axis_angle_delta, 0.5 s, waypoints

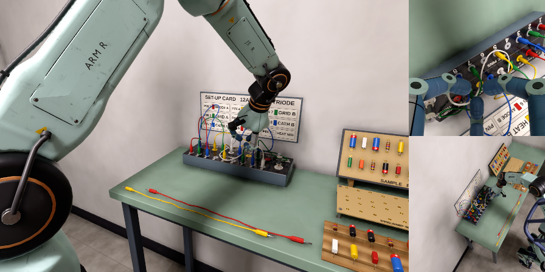R 550 15 149, 23 41 -89, 60 66 45, 16, tips 0 -16 132, 14 9 133, -14 8 132. Base. Camera -66 -344 428, 71 61 -34, 64 -76 -3

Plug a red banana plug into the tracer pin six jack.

position: -15.2 11.4 -5.8; rotation: 0.17 0.97 -0.14 19.3; gripper: 1.6; thumb: 0.0 0.0 0.0; index: 0.0 0.0 0.0; middle: 0.0 0.0 0.0
